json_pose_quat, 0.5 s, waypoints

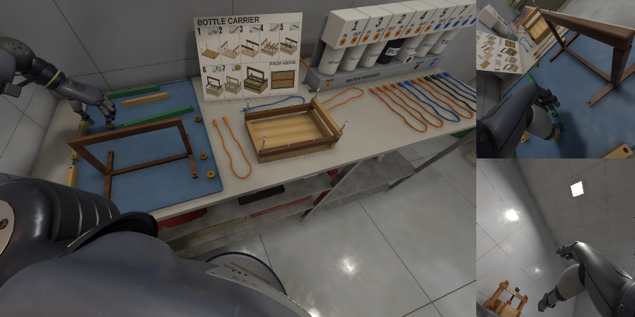R 417 18 787, 98 20 -2, 1 6 100, 96, tips 15 -12 123, 21 106 124, 4 106 125, -13 107 122, -28 104 102. L 332 630 99, -9 13 -99, -57 80 16, 33, tips 15 -23 125, 21 -70 126, 4 -70 125, -12 -71 121, -28 -73 110. Base. Head 25 55. Camera 115 30 522, 52 24 -82, 42 -91 0
{"right": {"position": [0.417, 0.018, 0.787], "rotation": [0.458, 0.438, 0.564, 0.530], "gripper": 0.096, "thumb": [0.015, -0.012, 0.123], "index": [0.021, 0.106, 0.124], "middle": [0.004, 0.106, 0.125], "ring": [-0.013, 0.107, 0.122], "little": [-0.028, 0.104, 0.102]}, "left": {"position": [0.332, 0.630, 0.099], "rotation": [0.026, 0.303, -0.950, -0.076], "gripper": 0.033, "thumb": [0.015, -0.023, 0.125], "index": [0.021, -0.070, 0.126], "middle": [0.004, -0.070, 0.125], "ring": [-0.012, -0.071, 0.121], "little": [-0.028, -0.073, 0.110]}, "base": [0.000, 0.000, 0.000], "head": [0.429, 0.961]}

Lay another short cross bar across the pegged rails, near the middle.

{"right": {"position": [0.418, 0.018, 0.787]}, "left": {"position": [0.277, 0.731, 0.060], "rotation": [0.030, 0.310, -0.946, -0.093], "ring": [-0.012, -0.070, 0.122]}, "head": [0.431, 0.959]}
